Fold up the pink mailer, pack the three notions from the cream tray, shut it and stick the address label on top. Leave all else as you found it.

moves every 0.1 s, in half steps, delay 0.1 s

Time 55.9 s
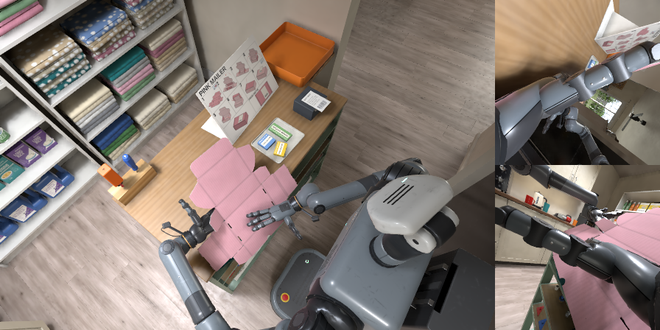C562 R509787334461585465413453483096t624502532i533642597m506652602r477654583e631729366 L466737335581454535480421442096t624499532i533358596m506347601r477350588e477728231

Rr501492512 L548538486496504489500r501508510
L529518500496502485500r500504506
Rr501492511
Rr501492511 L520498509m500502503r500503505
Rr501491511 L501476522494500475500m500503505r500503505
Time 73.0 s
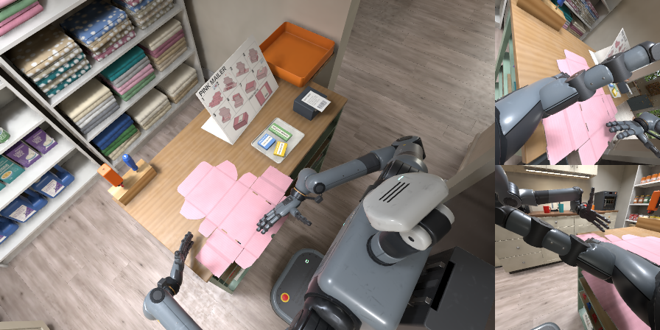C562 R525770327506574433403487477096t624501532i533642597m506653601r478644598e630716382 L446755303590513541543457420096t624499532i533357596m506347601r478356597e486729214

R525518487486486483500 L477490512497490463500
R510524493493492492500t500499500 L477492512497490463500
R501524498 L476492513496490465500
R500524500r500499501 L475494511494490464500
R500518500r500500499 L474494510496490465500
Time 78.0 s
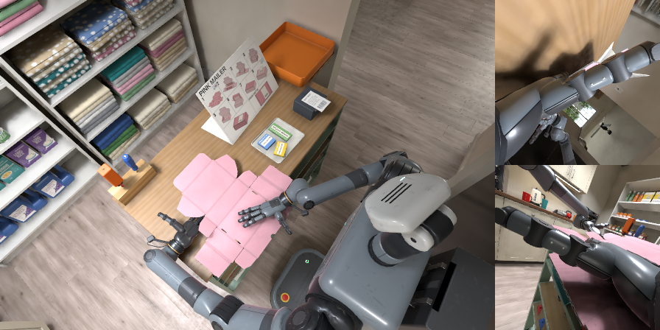C562 R500789339466586462411458485096t624503533i533642597m506655599r477651587e621730374 L440752340558436551472426439096t624499532i534351589m506347601r478355596e474726254

Rm500496505 Li500501502
Rm500500499r501491511 Li500503505
Rm500503496r501491511 L499492513499504502500i499504506
Rm500504495 L499476532500514504500
Rm500502497r501491511 L502458538502518505500i500502503r500496495
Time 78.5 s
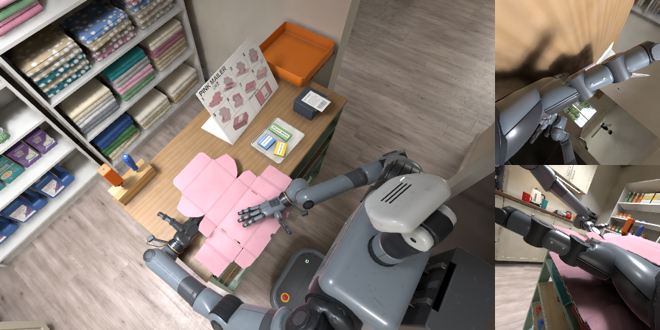C562 R500789339466586462411458485096t624503533i533642597m506656598r477651587e620730374 L440752341559437550472426439096t624499532i534353592m506347601r478354595e474725254

Rr501492512 L513442525501512507500r500496495e492494490
Rr501492512 L526438501500506509500r500497495e508524438
Rm500501499r501492512 L537440482503502508500i500500499r500500499
Rm500502498r501493512 L535454481502502505500i500499498r501507511
L521476492i500499498r501508512
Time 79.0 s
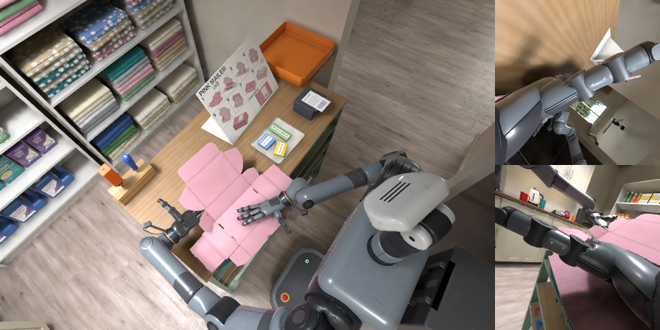C562 R500788340465586462411457486096t624503533i533642597m506659593r477656579e621730373 L446738342570443544474423441096t624499532i533356595m506347601r477346583e473726247

Rm500498502r501493512 Li500497496r501508512
Rm500493510 Lr501508512
Rm500492510r501493512
Rm500495507r501492512 Li500499499r500499498
Rm500493509 L511496496499502497500r500497496
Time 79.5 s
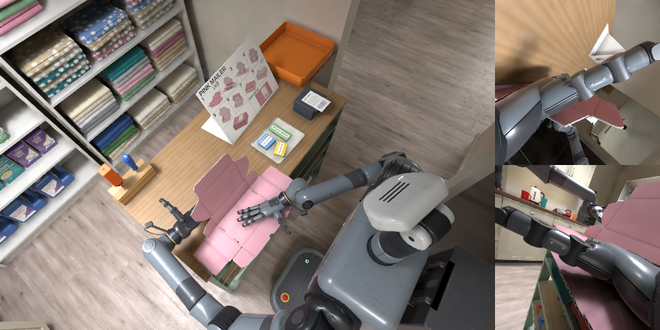C562 R500789340467586462410459485096t624503533i533642597m506656597r477652586e620730373 L448736342570443543474423441096t624499532i534355593m506347601r478356597e474726246

Rm500490511r501492512 L531490490499506502500r500497495
R504514500m500491511 L548490480498508505500
Rm500494507 L555498470498506505500r500501501
Rr501492511 L555510466499504506500r501505507
Rm500502498 L551520464501504507500r501506508
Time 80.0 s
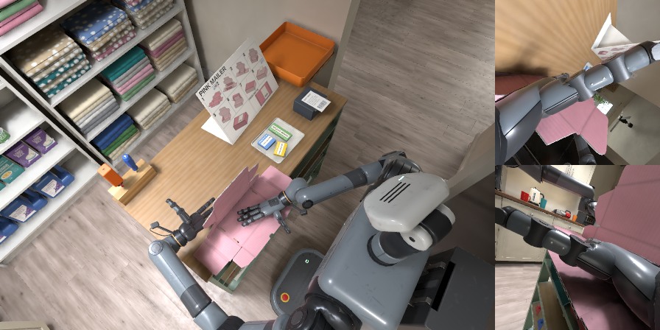C562 R499788340466586462410458486096t624503533i533642597m506654601r477650589e620730373 L456734338574447540475422442096t624499532i534355593m506347601r478352591e477729238

Rm500504495 L548530467499504506500r501507508
Rr501492510 L544540470500504509500r501508509
Rm500504495 L532536477501504507500
Rm500501498 L519522487499504502500r500501502
Rm500499502 Lr499494493
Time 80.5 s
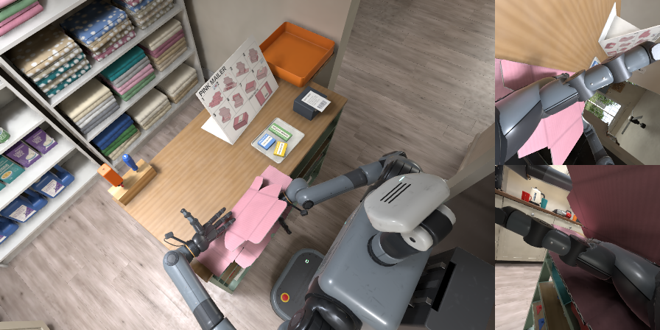C562 R500789339466586462410458485096t624503533i533642597m506658596r477651589e621730373 L468741329580454538483422440096t624499532i534355593m506347601r479363605e484733227

Rm500496505 Lr499494493
Rm500496506 L495500506493504490500r500496495
L470480524490502482500
Rm500496505 L445466539492500479500r500496495
Rm500499501 L428468549495498482500r500496495
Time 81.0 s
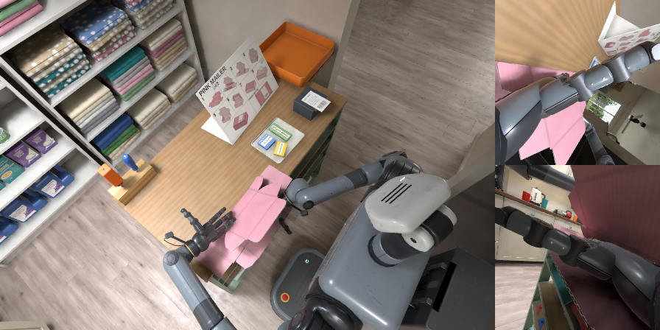C562 R500789339466586462410458485096t624503533i533642597m506655599r477650589e621730373 L464738332578450538479422441096t624499532i534355593m506347601r479362604e481731233

Rm500502497 L432486539501498492500
L448508518512498508500
Rm500501498 L464526497518498519500r500496495
Rm500498503 L473532488520498524500
Rm500496505 L474534484520498524500
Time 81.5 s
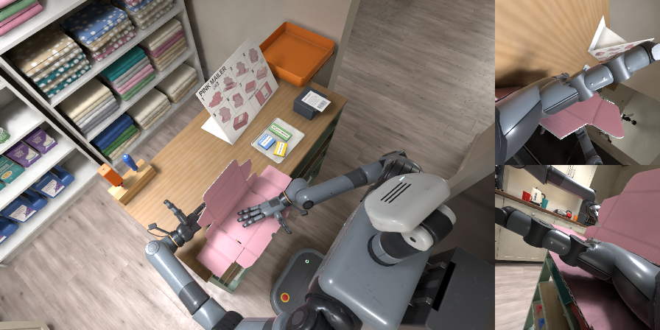C562 R500789339467586462410458485096t624503533i533642597m506657597r477651589e620730374 L451738337579450535483427434096t624499532i534355593m506347601r479361603e475728244

Rr501491511 L477536483520500524500r500496495
Rm500498502 L482538477521500531500
Rm500497503r501491511 L490536465527502543500
Rm500495505 L495536454532506552500r500496495
Rm500493508 L494536449532508556500
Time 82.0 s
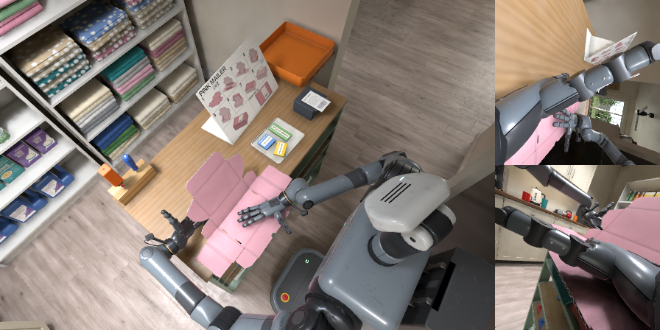C562 R500789339467586462410458485096t624503533i533642597m506655599r477650589e620730374 L447747331590467526501439421096t624499532i534355593m506347601r479360602e474727245

Rm500492509 L491538452532506556500
L489542456533508554500r500496495
Rm500492509r501491511 L488544464533512554500
Rr501491511 L485546476531516553500e491490500
L483544484531518553500r500496495e485488509
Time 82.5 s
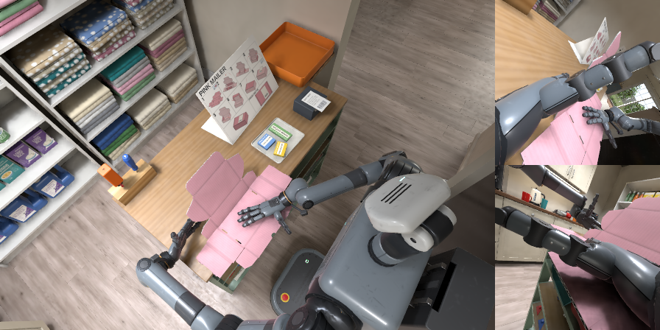C562 R500788339466586462411458485096t624503533i533642597m506654601r477649590e620730374 L446759318598509516518473405096t624499532i534355593m506347601r478358600e475728241

Rm500492509 L480544486530518555500
L478542490530520555500
Rm500493507 L475540491530520555500r500496495
Rm500496504r501491511 L471538496531520553500
Rm500499501 L468536499531520553500
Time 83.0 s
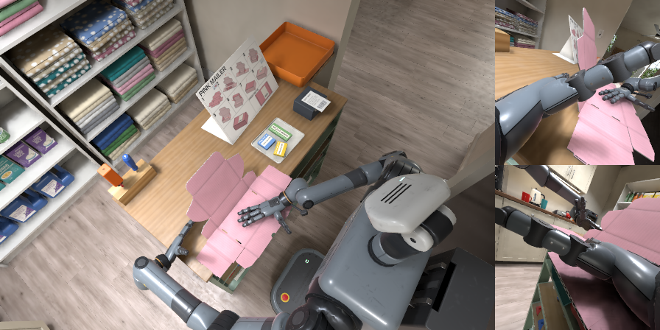C562 R500788339466586461411458485096t624503533i533642597m506653601r478649591e620730374 L440773313582556510504512401096t624499532i534355593m506347601r478355597e472725244

L468532503531520553500
Rm500498502r501491511 L466528507531522553500
Rm500498502r501491511 L465526509529522553500
L465524510529522553500
Rm500496504 L466518513531522553500
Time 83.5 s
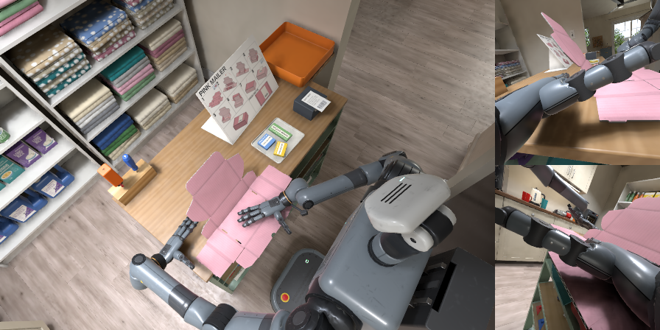C562 R500789339466586462411458485096t624503533i533642597m506654600r477650590e620730374 L431780315553583518476535409096t624499532i534355593m506347601r478353594e470723248

Rm500495506 L466514513531520553500
Rm500494507 L473508512524516544500
Rm500493508 L484506506512508523500
Rm500491509
Rm500491510 L497502501500500500500
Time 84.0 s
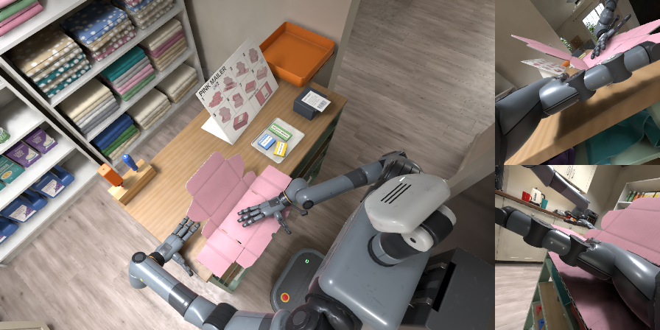C562 R500788339466586462411458485096t624502533i533642597m506654601r478649590e620730374 L423784318522592533448540425096t624499532i534355593m506347601r478353594e470723248

Rm500490510
Rr501491511 L510502493
Rm500492508 L531504479501496498500
Rr501491511 L549504469503496497500e544538428
Rm500493507 L556504468503500497500
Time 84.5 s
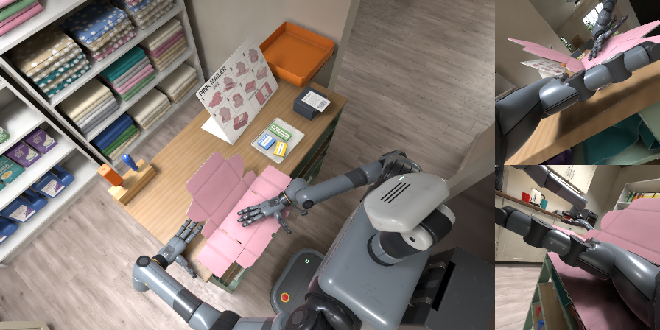C562 R499788339466586461411457485096t624502533i533642597m506652602r478649591e620730374 L428784315522591534449541424096t624499532i534355593m506347601r478353594e474727243

L555502474503502497500
Rm500494506 L555502476503502497500i500499498
L558502478i500497496
L558502482i500497495
Rm500495506 L560502494
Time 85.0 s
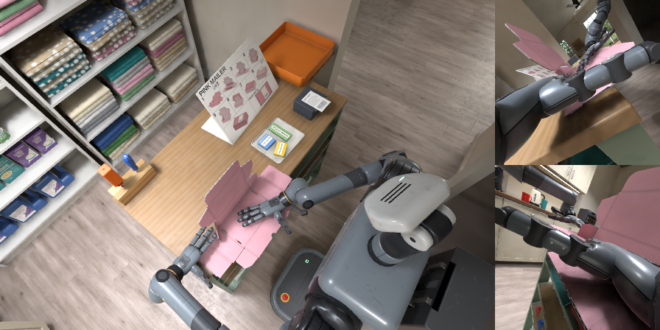C562 R500788339466586461411458485096t624502533i533642597m506653601r478649591e620730374 L443784307523590536450543425096t624499532i534354593m506347601r478353594e486734227

L559504511i500497495
L553506528
L546504543i500499498m500499499
Rm500495505 L529502533i500500501r500499499
Rm500497504r501491511 L505500494r500497496
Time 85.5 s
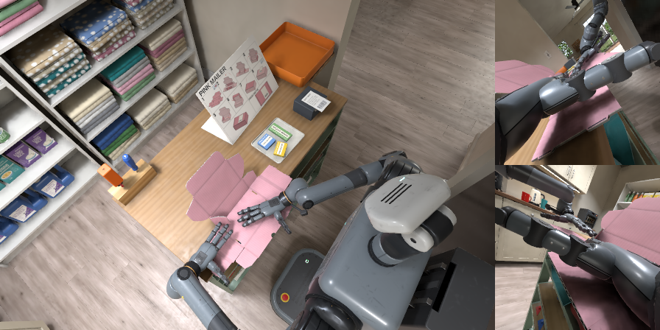C562 R500788339466586461411458485096t624502533i533642597m506653601r478649591e620730374 L458784312524590536450543425096t624499532i534354593m506347601r478353594e496738222

Rm500498502 L488498457i500500501r500497495
Rm500498501 L483498444i500503503r500497495
R504500502496500485500m500504495r501491511 L485500436501498498500m500500501r500500499
R504466500493500481500 L489504418504494495500i500499499r500500501
R505444498489502475500m500504495r501491511 L500506403507490494500
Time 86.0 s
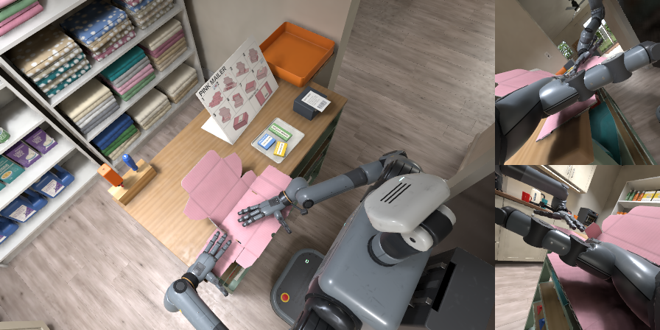C562 R500787339468586461410460485096t624502533i533642597m506654601r478648593e621730374 L455784299524590538451544425096t624499532i533358598m506346601r478352593e497736215

R509446495483504470500m500503496r501490510 L517510400509488495500m500500499r500500501
R511458494477504468500m500500499r500499501 L539514404509488495500i500499499m500498498r500503504
R508466497477502468500m500499502r500503496 L561520418509492495500m500497496
R504468500477502468500m500497504r499506493 L575524426509494495500r500501500
R504468502476502470500m500497504 L580526429507494494500r500498497
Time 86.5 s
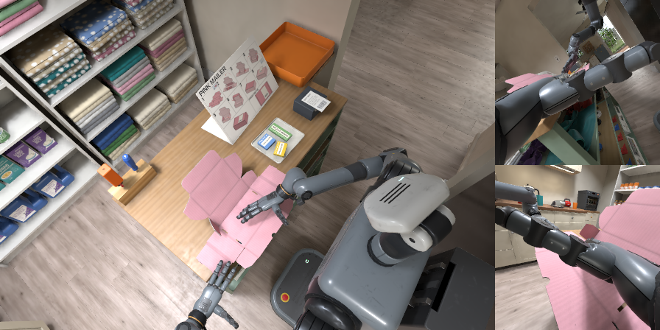C562 R503774338492582444401486493096t624502533i533642597m506656598r478642599e619728377 L466788273524584548461554425096t624499532i534355594m506346600r478356598e518733199

R502468501476502470500r500503498e477494518 L574540448509494495500r500497496
R500468500476502470500m500498502 L561566486511496494500r500496495
R497468503477502468500 L549574527511500494500
R495470506479502469500r500500499 L550558560507500494500r500498498
R492470507478502470500r500502498 L554534579503500497500
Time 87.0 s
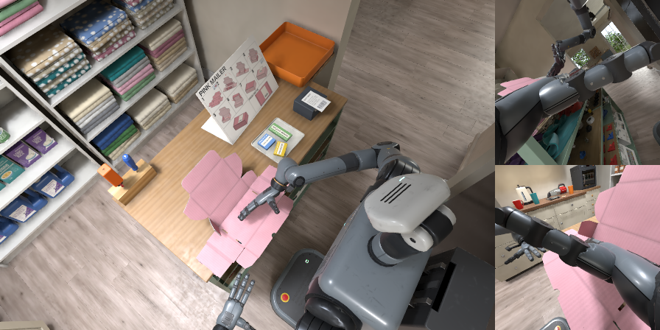C562 R503764337512568427401513496096t624502533i533642597m506653602r478645597e612726383 L483802272526578556467562429096t624499532i534355594m506345599r478352593e529736201

R494472508476504470500r500503497 L561512584r500501501
R494470508476504470500r500504495 L564500586r500502502e531508514
R491472509478502470500r500502497 L564498586r500502503
R490484508482502477500r500499501 L563498585r500502502
R494504504491502487500 L562498587
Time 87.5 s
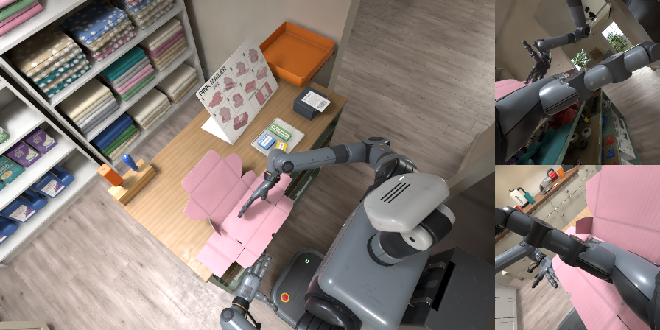C562 R502757339525546415408537493096t624502533i533642597m506653602r478647594e603725386 L500803295526578556467562429096t624499532i534355594m506345599r478355596e537739207

R500520500r500498503 L551498571
R503526499 L529498537
R500526500
R500534500r500503496
R500536500
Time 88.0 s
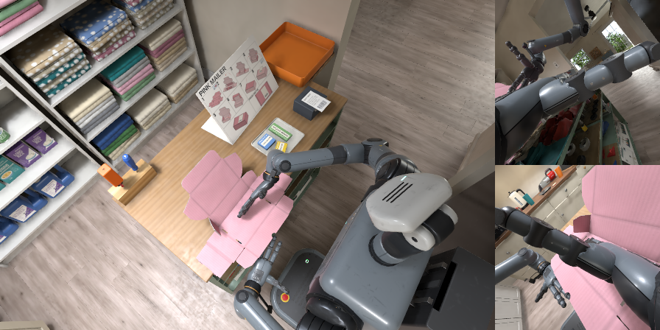C562 R502760339523547415406534494096t624502533i533642597m506653602r478643599e604726385 L508803305526578557466562429096t624499532i534355594m506345599r478356597e540740210

R500534500r500504495 L493502501501500498500
R497530501496498485500
L493502501
hold
Rr500504495
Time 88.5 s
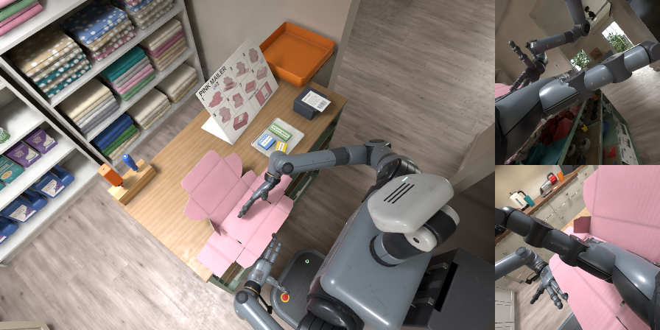C562 R502761339521549416405531495096t624502533i533642597m506653602r478643599e605726385 L508803305526578557466563430096t624499532i534355594m506345599r478356597e540740210

hold
L491504505
L489504504
hold
hold
hold
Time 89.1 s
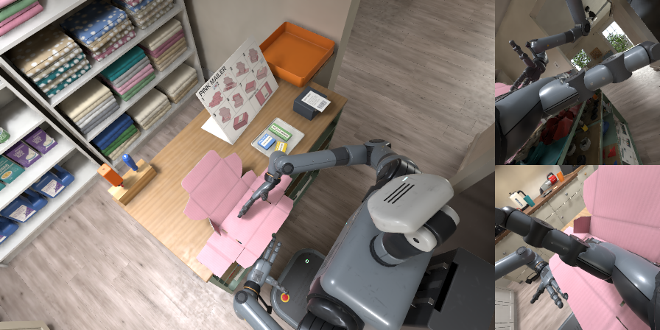C562 R502761339520550416405531495096t624502533i533642597m506653602r478643599e605726385 L507803305526578557467563430096t624499532i534355594m506345599r478356597e540740210

L496478500
L498454499498500499500
R500526500 L493444501493500501500
R503526497 L484440506490500502500
R504524495r500504495 L475438511486500498500r500498498
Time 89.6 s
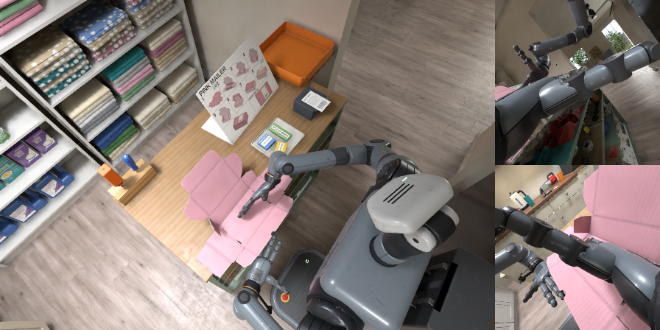C562 R502761339521550416405531495096t624502533i533642597m506653602r478644598e605726385 L507794304525580554466560427096t624499532i534355594m506345599r478357599e541738206

R506522496r500504495 L468440516481498494500r500496496
R509522495r500503495 L463446523478498490500r499495494
R511520494r500503495 L458456525477500487500r499492490
R513518495 L460468526476500485500r500496495
R515516496r500499502 L463476523476496480500
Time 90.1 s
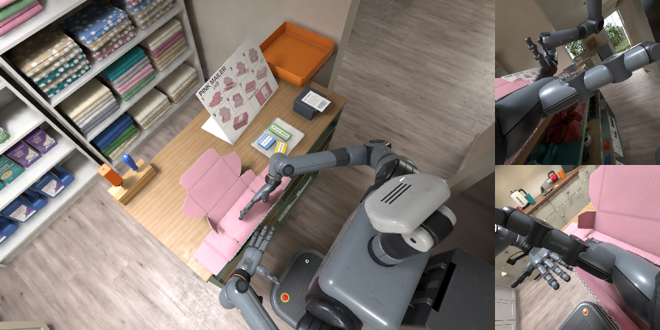C562 R503762337522549416405532494096t624502533i533642597m506653602r477653584e606726384 L499781307532587537469546417096t624499532i534355594m506345599r478359601e533739205

Rr501494509 L472482518475494478500
Rr501493512 L477486516475494478500e460510526
Rr501493512 L481488513472494479500e464510526
L484490510474494480500
R507514499r501493512 L489494506482494485500
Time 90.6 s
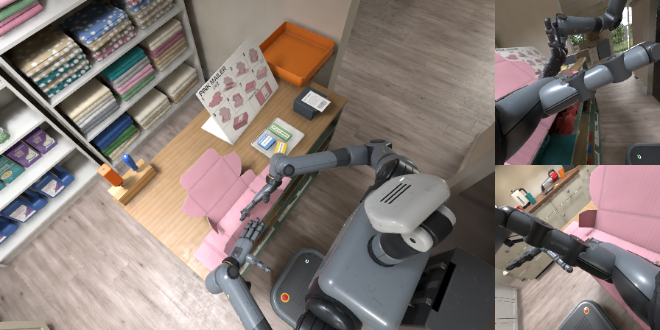C562 R504762337523549416406533493096t624502533i533643596m506653602r477655581e606726384 L495776310547587516478530407096t624499532i534355594m506345599r479359601e520741212

Rr501493512 L492500503494496495500
L494510499507496508500
Ri500499502 L499518497519498515500r500496495
Ri500498502r501493512 L505518494524500520500
Ri500499501 L511518490525500522500r500496495
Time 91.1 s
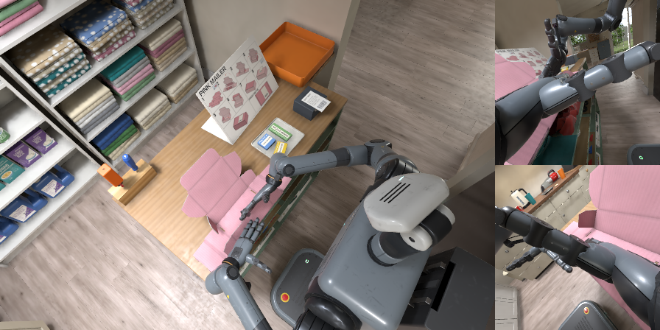C562 R504762337523548416406533494096t624502533i533642597m506653602r477654582e606726384 L495777310542587524476536410096t624499532i534355594m506345599r478358601e522741210

L517522486526500520500
R510516498i500501499r501493512 L522524479526500520500
Ri500501499 L518530464522502519500r500496495
Rr501492512 L506534448517506516500
L481530435509510515500r500496495
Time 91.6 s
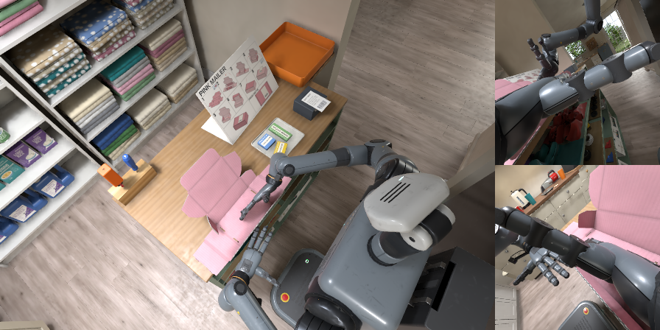C562 R504762337522549416406532494096t624502533i533642597m506653602r477654583e607726384 L499783304528586542467550420096t624499532i534355594m506345599r478356598e533738204

Rr501492512 L460522429501512513500r500496495
L447510428496512509500r500498497e473488481
L444500429495514506500r500500499
L442494430493514506500r500502502
L445490436491512505500r500503503
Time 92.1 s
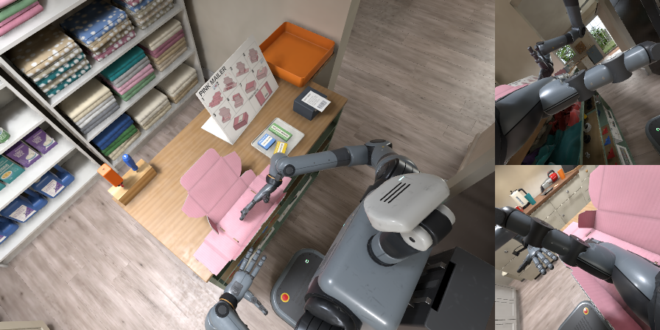C562 R504762337522549416406532494096t624502533i533642597m506653602r477654583e607726384 L487786285524589540453546425096t624499532i534355594m506345599r478353594e529734198

L465492460
hold
hold
hold
hold
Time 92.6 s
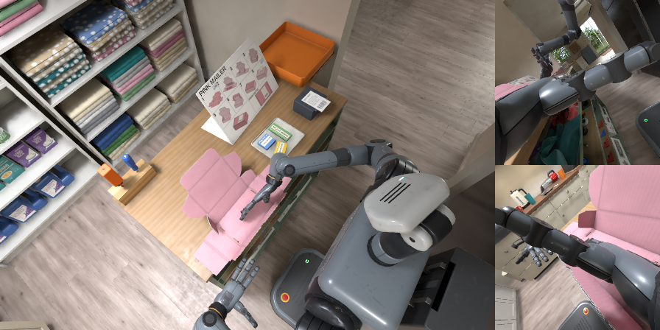C562 R504762337522549416406532494096t624502532i533642597m506653602r477654583e607726384 L481785278524590536449543425096t624499532i534355594m506345599r478356596e524732196

hold
L502500501
L504500502
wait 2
L475498517500502500500
L450496532500504500500
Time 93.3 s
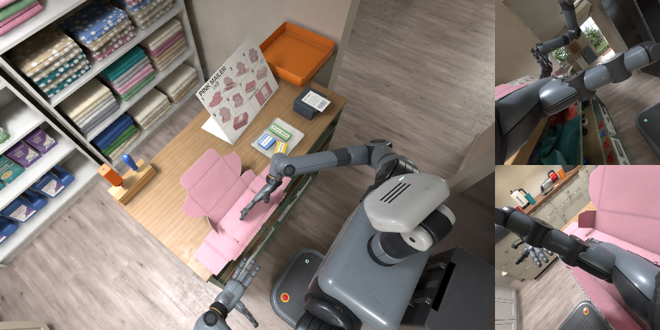C562 R504762337522549416406532494096t624502532i533642597m506653602r477654583e607726384 L481785278524590536449543425096t624499532i534355594m506345599r478356596e522732197

Rr501492512 L440496541
L446496546500502500500
L453496551r500501502
L457496557r500502503
L462496560r500503504
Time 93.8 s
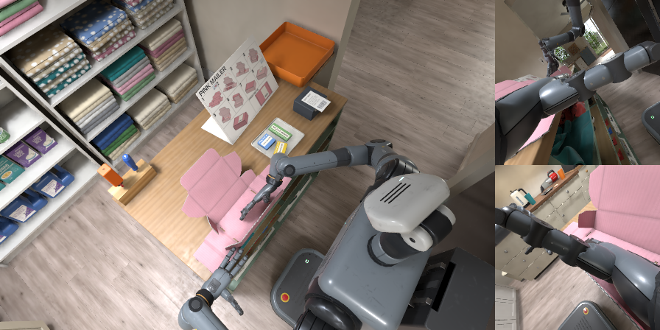C562 R504762337522549416406532494096t624502532i533642597m506653602r477654582e607726384 L469784289525590536447544427096t624499532i534355594m506345599r478357598e510735205

L468498562r500500501
Rr501492512 L482502569m500496494r500498498
Rr501493512 L498506573m500496495
L522508567r500498498
Rr501493512 L534508555m500496494
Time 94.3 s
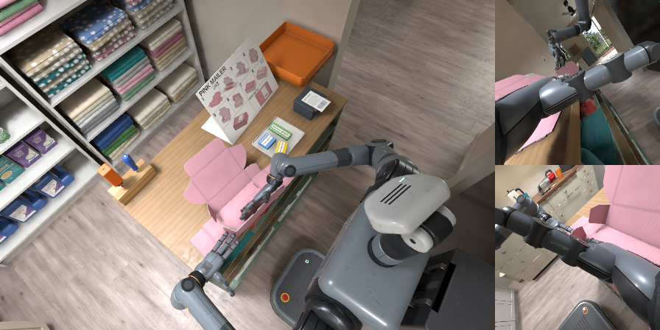C562 R504762337521550416406533496096t624502532i533642597m506653602r477656579e607726384 L463784304525589537447545428096t624499532i534355594m506346600r478357598e501738216

L513504525m500496494r500499499
Rr501493512 L477498496m500497494r500498498
L455496482m500500499
Rr501493512 L450496471m500505506r500498497
Rr501493512 L452496446501500498500m500507509
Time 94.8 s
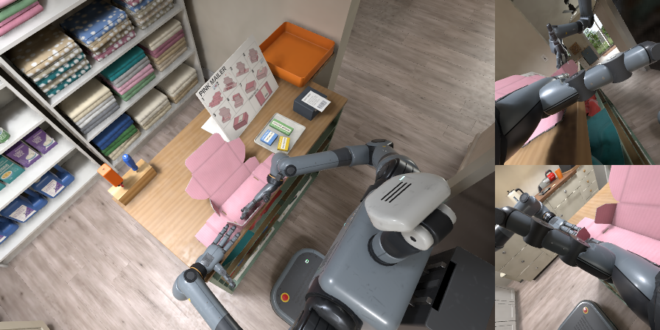C562 R505762338521549416406533496096t624502532i533642597m506653602r477656580e608726384 L462784308525590536447544427096t624499532i534355594m506342594r478355596e499739219

Rr501493512 L456498419503498497500r500498497
L476504403505496498500m500503504r500497496
L500510403507496499500m500500501
L529516410508494501500m500499499
L552524418509490504500r500499498
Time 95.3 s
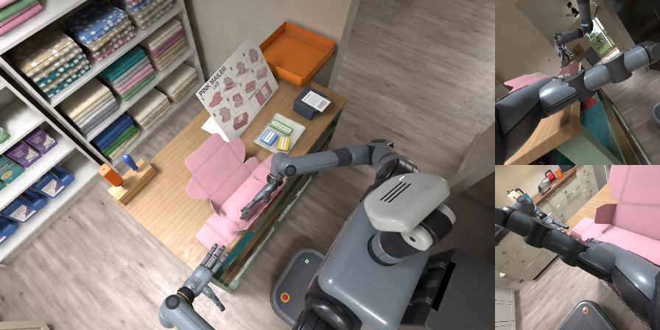C562 R504762338521549416406533496096t624502532i533642597m506653602r477655580e608726384 L454784288525588541449548428096t624499532i534355594m506348602r478354595e500735211

L563540434511488505500
L558554449515488507500
L541576486514490508500r500497496
L524586520511490509500
L511558525508494506500
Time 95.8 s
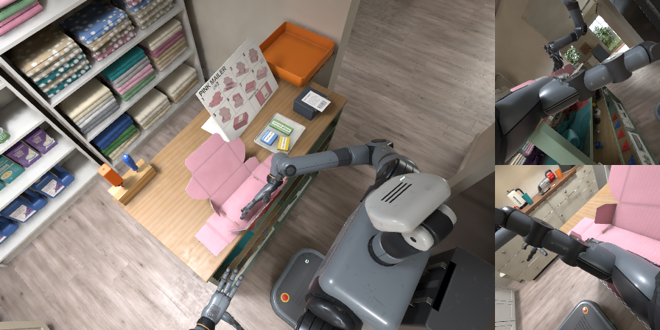C562 R505762337521549416406533496096t624502532i533642597m506653602r477655580e607726384 L468796273515584553454553429096t624499532i534355594m506347601r478355597e520736202

L502522510r500499498
hold
hold
Lr500497497
hold
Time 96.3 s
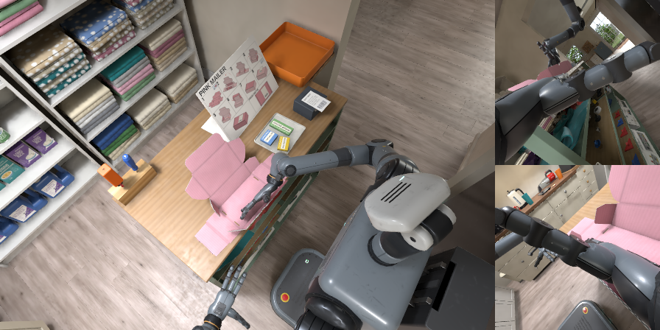C562 R504762338521549416406533496096t624502532i533642597m506653602r477655580e608726384 L469803277511582556454555430096t624499532i534355594m506347601r478355597e522738205

L498500499r500498497
L496500498r500502502
Lr500503504
hold
hold
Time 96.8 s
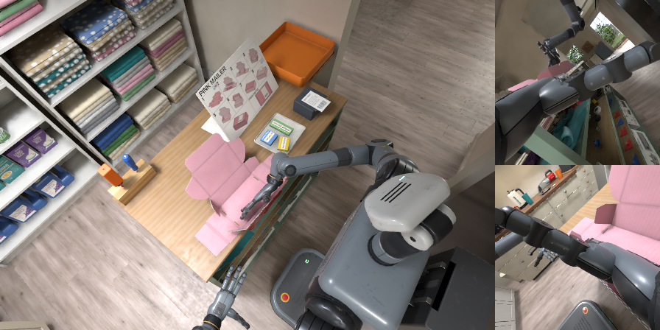C562 R504762338521549416406533496096t624502532i533642597m506653602r477655580e608726384 L469803276511582556454555430096t624499532i534355594m506347601r478354595e522738205

R499504497 L482458505487506499500
R492494503 L465416515477512496500
R488486508r501493512 L449406530474514495500
R487480509r501492512 L441424544476512496500
R491472505r501491511 L431450557481510498500
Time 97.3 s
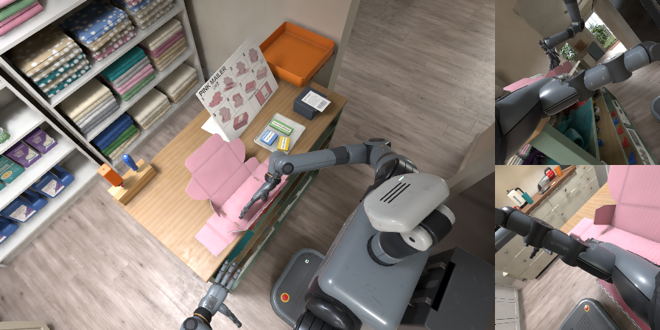C562 R503760338524547415407537494096t624502532i533642597m506653602r477650589e605725385 L463790279516588544450546426096t624499532i534355594m506347601r478356597e514735203

R496470498497500497500r500496505 L426474567487508501500
R499482497r500499500 L423484573489506500500
Rr500501498 L424488571491504500500
R500500500r500501499 L439500567492504503500
L457510562492504503500
